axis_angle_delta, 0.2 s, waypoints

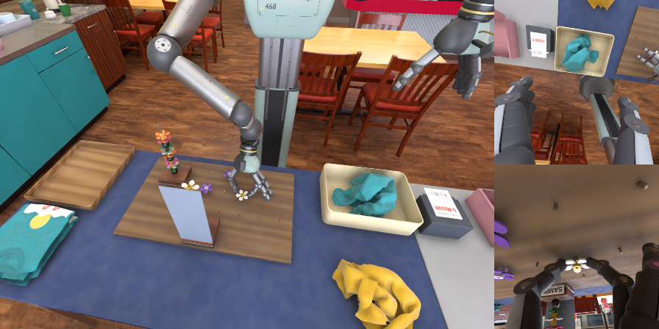R 531 -105 33, 46 -7 -88, 20 98 3, 28, tips 0 -24 145, 23 97 133, 0 21 146, -23 98 134. L 468 355 438, 0 0 -100, 0 -100 0, 126, tips 0 76 145, 23 -74 147, 0 -74 147, -23 -74 147. Base. Camera 1045 -38 718, -69 -7 -72, -10 99 0

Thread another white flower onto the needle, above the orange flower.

right position: 0.0 0.0 0.6; rotation: 0.18 -0.16 0.97 1.0; gripper: 1.2; thumb: 0.0 0.4 -0.1; index: 0.0 -0.8 0.6; middle: 0.0 -0.7 -0.2; ring: 0.0 -0.6 0.4
left position: 0.0 0.0 0.0; rotation: 0.51 -0.86 0.06 0.1
base: 0.0 0.0 0.0
